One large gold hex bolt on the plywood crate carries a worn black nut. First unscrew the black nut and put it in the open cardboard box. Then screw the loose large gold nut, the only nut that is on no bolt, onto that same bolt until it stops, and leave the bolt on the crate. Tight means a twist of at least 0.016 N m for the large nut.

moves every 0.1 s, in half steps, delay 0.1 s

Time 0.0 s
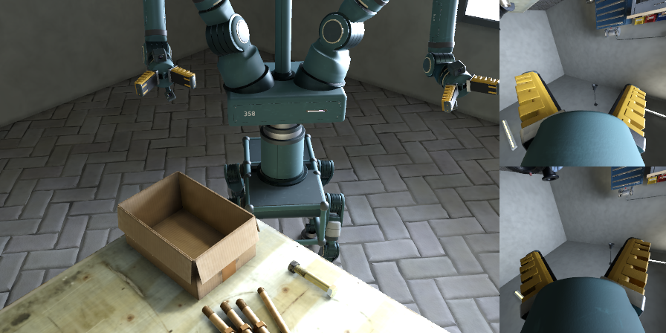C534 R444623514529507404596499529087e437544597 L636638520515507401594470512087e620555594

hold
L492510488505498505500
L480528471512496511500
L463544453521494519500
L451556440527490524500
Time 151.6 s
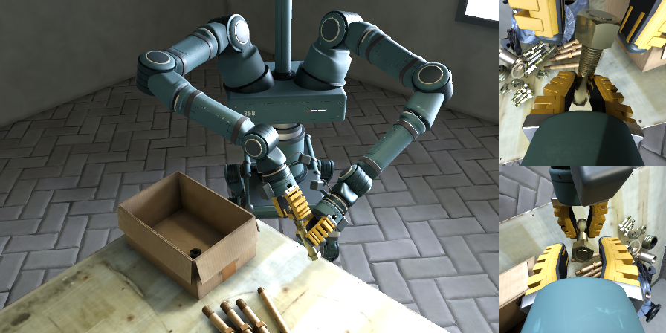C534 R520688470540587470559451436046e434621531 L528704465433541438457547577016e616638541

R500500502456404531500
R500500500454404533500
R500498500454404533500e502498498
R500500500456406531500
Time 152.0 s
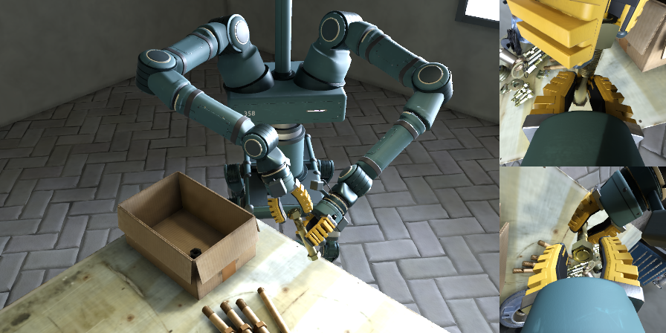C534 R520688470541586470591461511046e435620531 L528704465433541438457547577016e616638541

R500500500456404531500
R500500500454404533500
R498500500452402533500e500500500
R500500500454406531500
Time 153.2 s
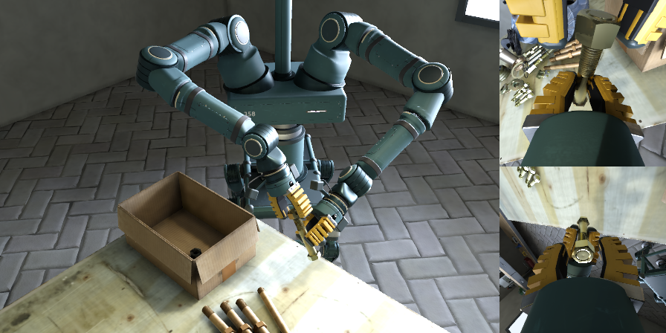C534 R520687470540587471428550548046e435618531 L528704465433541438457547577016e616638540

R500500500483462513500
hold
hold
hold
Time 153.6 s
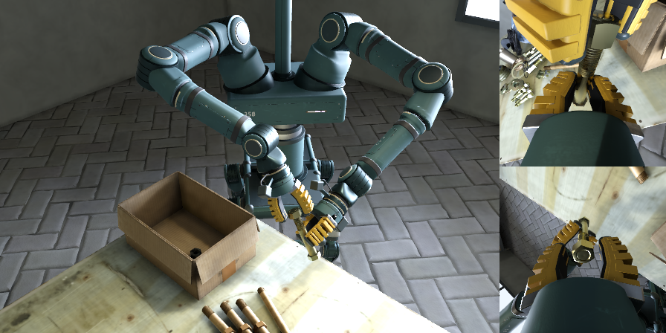C534 R520687470541586471412546512046e435618531 L528704465433541438457547577016e616638540

R500500500500500500476
hold
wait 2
R500500502
hold
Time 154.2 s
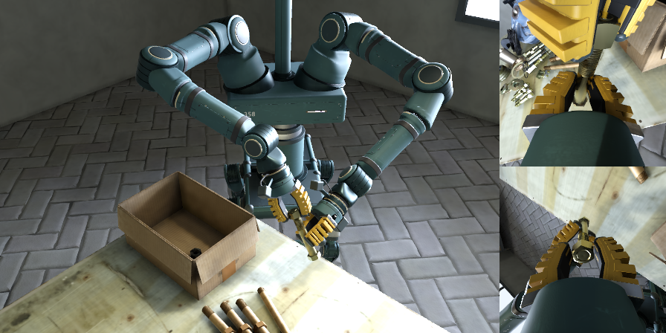C534 R520688470541587471412546512028e435618531 L528704465433541438457547577016e616638540

hold
R500500500
R500500500510522492495
R500500500529560480500e498508500
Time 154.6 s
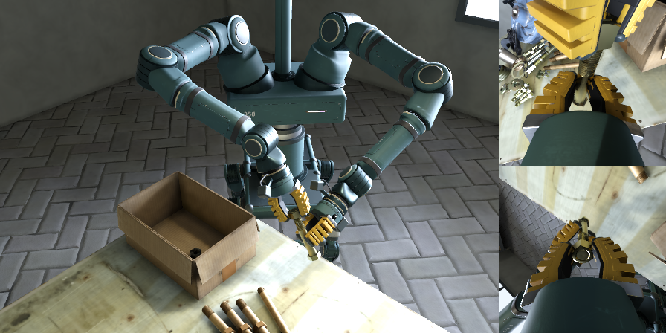C534 R520688470541586471413546514028e435618531 L528704465433541438457547577016e616638540

R500500500541586472500
R500500500544594469500
R500502500544596469500
R500500500546598467500e500504500
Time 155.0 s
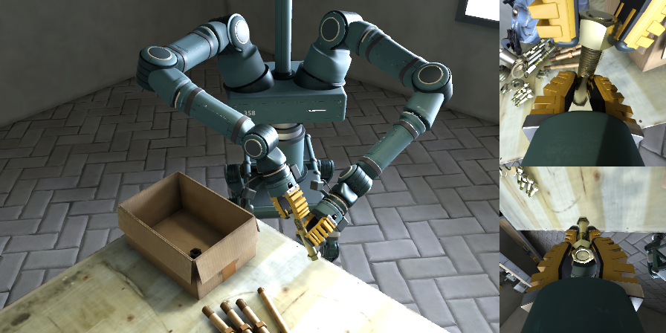C534 R520688470541586470452548573028e435619531 L528704465433541438457547577016e616638541

R500500500546598467500
R500500500544594467500e496510501
R500498500544596467500
R500500500546598467500
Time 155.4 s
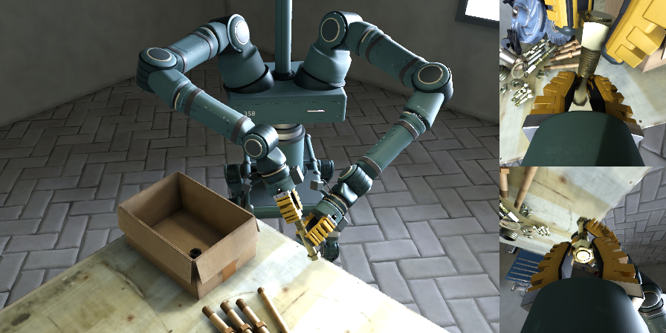C534 R520688470541586470526520594028e435619531 L528704465433541438457547577016e616638540

R500502500546596467500
R500500500546596467500e500504500
R500500500546596467500
R500500500546596467500e500506500
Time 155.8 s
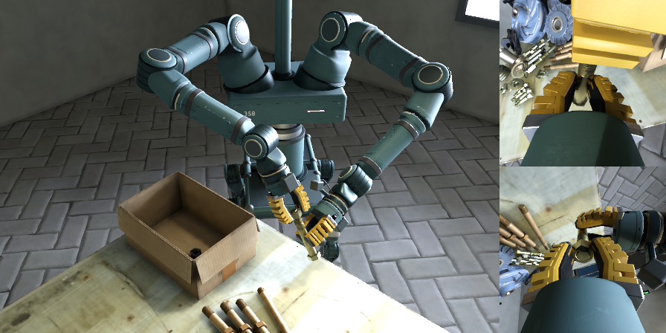C534 R520688470541586470583479552028e435620531 L528704465433541438457546577016e616638540

R500500500546594469500
R500500500546594469500e498510500
R500500500546598467500
R500500500544598467500
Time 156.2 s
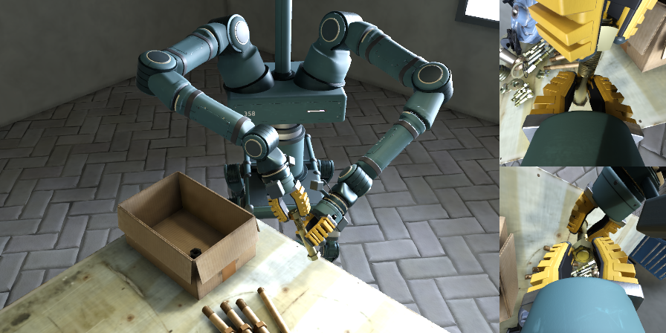C534 R520687470541587471584452475028e434621531 L528703465433541438457547577016e616638540

R500504500546596469500
R500500500546594469500e500508500
R500498500534572475518
R500500500517538487500
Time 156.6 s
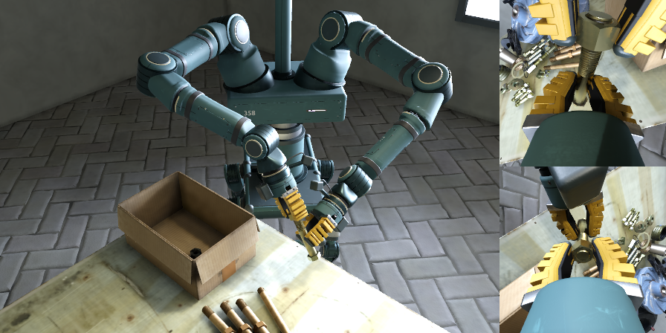C534 R520688470540587471532457416028e434622531 L528704465433541438457547577016e616638540

hold
hold
hold
hold
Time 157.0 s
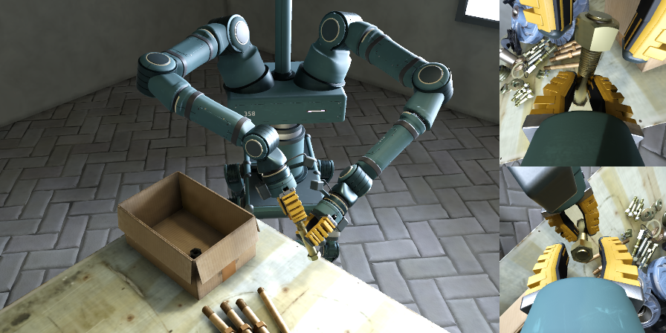C534 R520688470540587470523459412046e434623531 L528704465433541438457547577016e616638541

R500500502490478506500
R500500502471440520500
R500498500459414530500e500500500
R502498500456406531500
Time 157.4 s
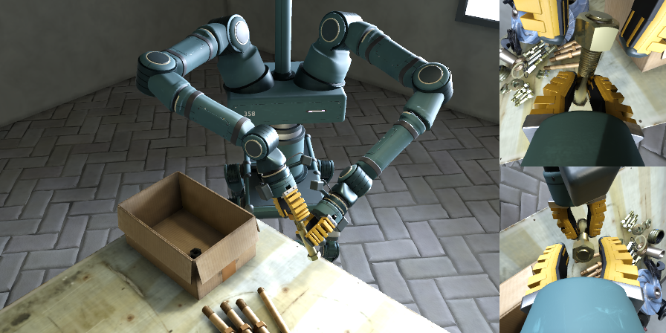C534 R520688470540587470551452429046e434622531 L528704465433541438457547577016e616638541

R500500500454402531500
R500500500454404531500
R500500500454404533500
R500500500456406533500e502500498
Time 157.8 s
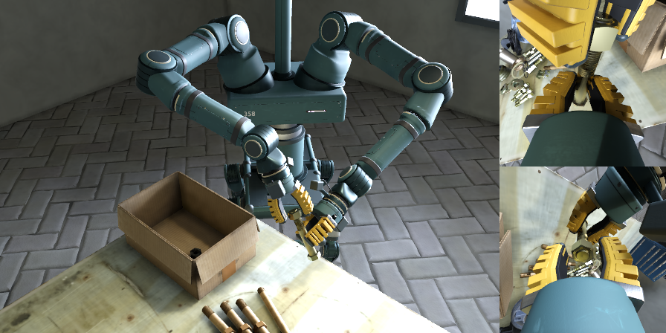C534 R520688470541586470591458501046e434621531 L528704465433541438457547577016e616638540

R500500500456406533500
R500500500454404531500
R500500500454404531500
R498500502456404533500e500500500
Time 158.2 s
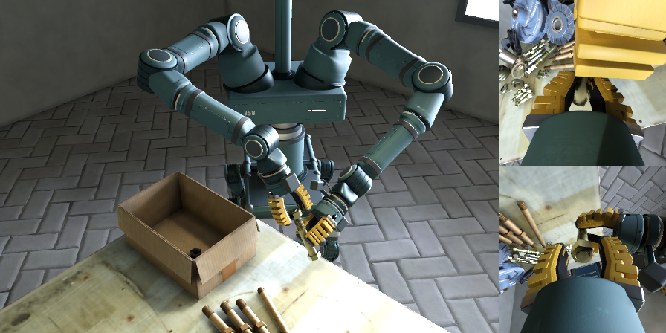C534 R520688470541586470570492571046e435620531 L528704465433541438457547577016e616638541

R500498502456404533500
R500498500454404531500
R500498500454404531500
R500500500454402533500
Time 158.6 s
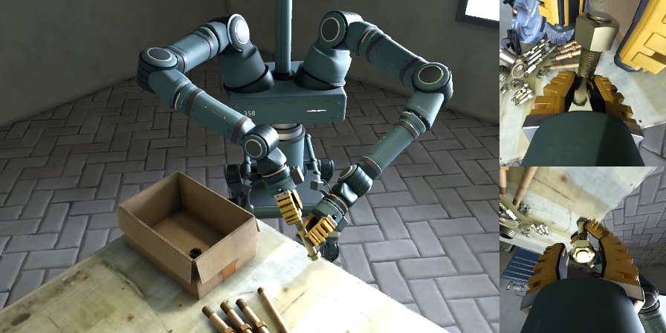C534 R520688470541586470504531595046e435619531 L528704465433541438457547577016e616638541

R502500500454402533500e500504500
R500500500454404533500
R500500500456406531500
R500498500454404533500
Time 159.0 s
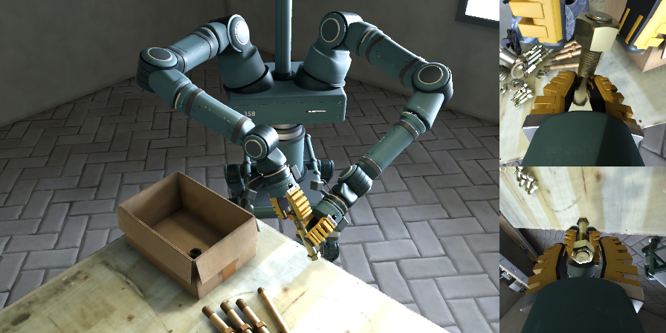C534 R520688470540586470434550556046e435619531 L528704465433541438457547577016e616638541

R500500500466426525500
R500500500483464513500
hold
hold
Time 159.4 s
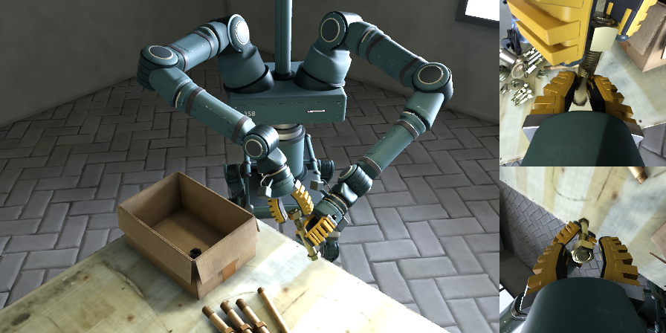C534 R520688470540587470412545512046e436618531 L528704465433541438457547577016e616638541

R500500502500500500500
R500500500500500500476
R500500500
hold
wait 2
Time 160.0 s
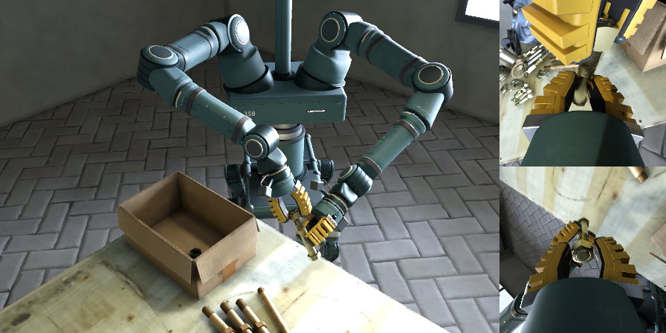C534 R520688470540587470412545512028e436618531 L528704465433541438457547577016e616638541

hold
R500500500508516493500
R500500500522542484500e496510501
R500500500529562480500
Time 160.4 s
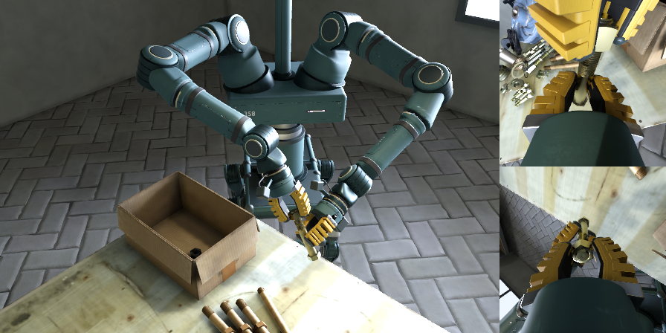C534 R520688470541586470415548522028e436618531 L528704465433541438457547577016e616638541

R500500500531568478500
R500500500532570476500
R500500500534570477500e498504502
R500500500527556479500
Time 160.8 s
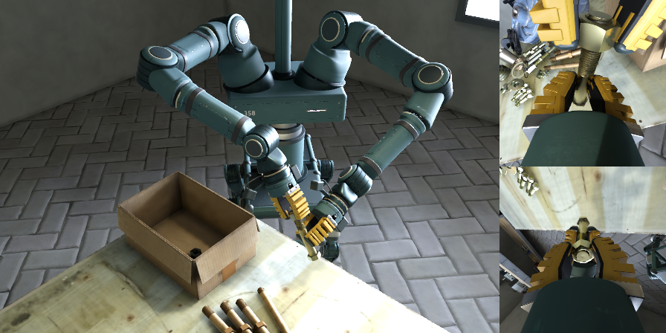C534 R520688470540586470448549570028e435618531 L528704465433541438457547577016e616638541

R500500500519538486500
R500498500512526492500
R500500500510520494500
R502502500510520494500
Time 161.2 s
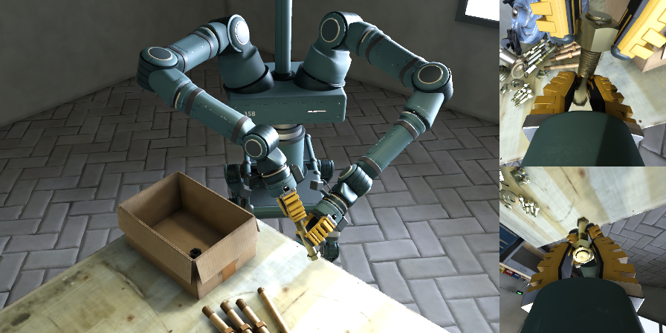C534 R520688470540587470475542587028e435619531 L528704465433541438457547577016e616638540

R500500500508520493500
R500500500508520493500
R500500500510518494500
R500500500510520492500e496510501
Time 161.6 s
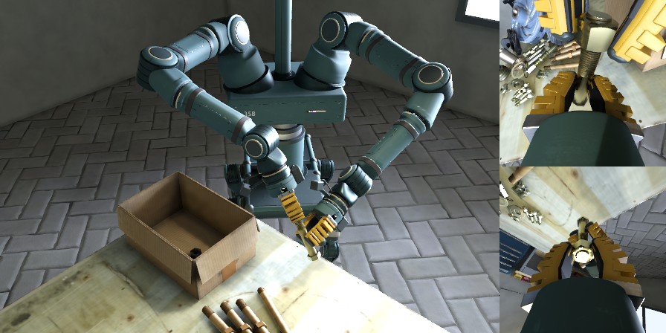C534 R520688470540586470490537593028e435619531 L528704465433541438457547577016e616638540

R500500500510520492500
R500500500510520494500
R500500500500500500500
hold
